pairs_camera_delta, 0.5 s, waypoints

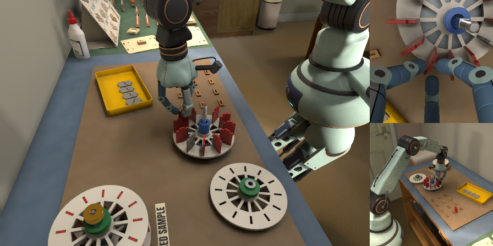R -8 -36 630, 10 74 66, -56 59 -58, 15, tips 0 -16 147, 14 8 147, -13 8 147. Base. Camera 487, 0 -75 -66

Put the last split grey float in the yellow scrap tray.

position x=+8 y=-16 z=-67 rotation rx=+3.4 ry=+33.0 rz=+33.1 grip=+1 thumb thumb_x=+0 thumb_y=+0 thumb_z=+0 index index_x=+0 index_y=+0 index_z=+0 middle middle_x=+0 middle_y=+0 middle_z=-1 | base forward=+0 left=+0 turn_left=+0.0
